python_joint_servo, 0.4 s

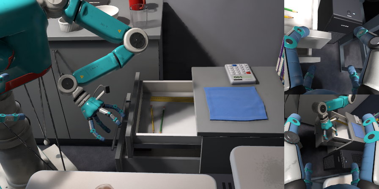R joints 54 39 -22 110 114 -79 56, 392 -61 587, -31 85 -43, 95 28 -13, 126, tips 0 -73 123, 72 0 123, 0 72 123, -72 0 123. L joints 47 50 -92 133 -7 -108 -76, 366 261 293, 71 31 -64, 67 0 74, 102, tips 0 58 123, 58 0 123, 0 -58 123, -58 0 123. Torso joints 259. Camera 1103 -178 1056, -63 50 -60, 65 76 -6
right.servo_j([0.939, 0.688, -0.392, 1.913, 1.990, -1.383, 0.983])
right.gripper.move(0.126)
right.move_thumb(0.000, -0.073, 0.123)
right.move_index(0.072, 0.000, 0.123)
right.move_middle(0.000, 0.072, 0.123)
right.move_ring(-0.072, 0.000, 0.123)
left.servo_j([0.820, 0.868, -1.602, 2.322, -0.117, -1.890, -1.321])
left.gripper.move(0.102)
left.move_thumb(0.000, 0.058, 0.123)
left.move_index(0.058, 0.000, 0.123)
left.move_middle(0.000, -0.058, 0.123)
left.move_ring(-0.058, 0.000, 0.123)
torso.move(0.259)

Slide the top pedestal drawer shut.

left.servo_j([0.806, 0.800, -1.832, 2.239, -0.224, -1.898, -1.499])
